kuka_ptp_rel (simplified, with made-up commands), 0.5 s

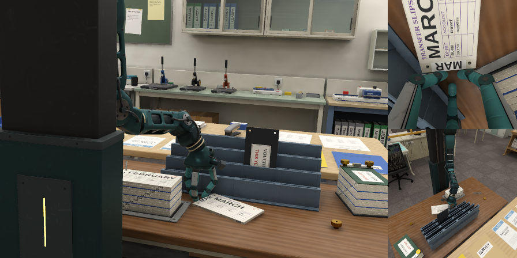R joints 28 -3 85 -27 -52 -135, 354 -190 16, 0 0 -100, -47 88 0, 24, tips 0 -20 152, 18 10 153, -17 10 152. Torso joints 783. Base. Camera -815 -430 461, 96 21 -19, 23 -97 4

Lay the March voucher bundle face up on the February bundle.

PTP_REL {A1 8.27, A2 0.77, A3 -0.79, A4 5.30, A5 3.45, A6 -9.79}
GRIP(24.0)
